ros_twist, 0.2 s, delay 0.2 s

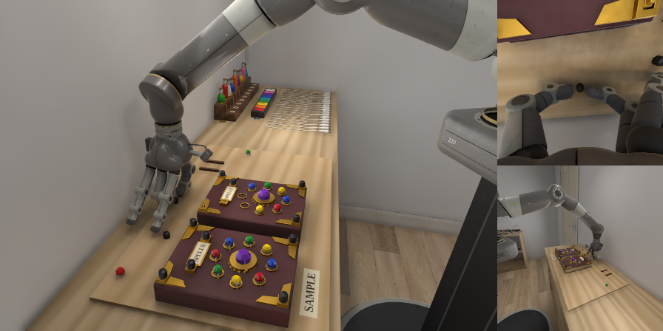R 698 -269 20, 0 0 -100, 59 81 0, 20, tips 0 -23 158, 30 122 159, 0 21 161, -30 125 157. Base. Camera 707 467 502, -22 -85 -47, -97 24 3

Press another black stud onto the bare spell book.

twist: {linear: {x: 0.000, y: 0.000, z: 0.000}, angular: {x: 0.00, y: 0.00, z: 0.00}}
gripper: {position: 0.015}
thumb: {thumb_x: 0.000, thumb_y: 0.020, thumb_z: 0.000}
index: {index_x: 0.000, index_y: -0.005, index_z: 0.005}
middle: {middle_x: 0.000, middle_y: -0.026, middle_z: -0.005}
ring: {ring_x: 0.000, ring_y: 0.000, ring_z: 0.000}
cmd_vel: {linear: {x: 0.000, y: 0.000}, angular: {z: 0.00}}
